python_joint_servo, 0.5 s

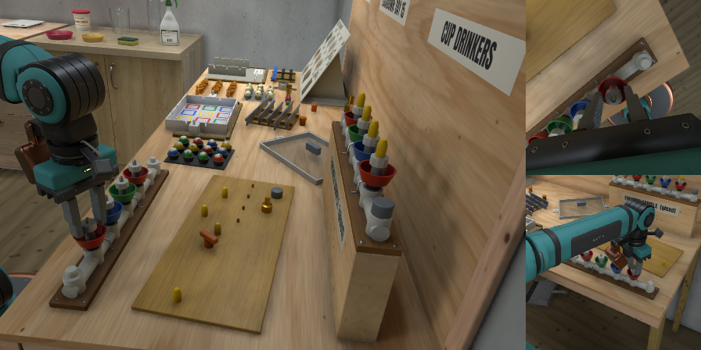R joints 16 -20 118 0 82 -169, 435 -109 95, 0 0 -100, -45 -89 0, 35. Camera 729 -625 496, -3 88 -48, 100 6 6
arm.servo_j([0.283, -0.349, 2.065, 0.001, 1.423, -2.957])
arm.gripper.move(0.035)

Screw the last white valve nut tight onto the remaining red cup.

arm.servo_j([0.285, -0.349, 2.065, 0.001, 1.424, -2.960])
arm.gripper.move(0.020)
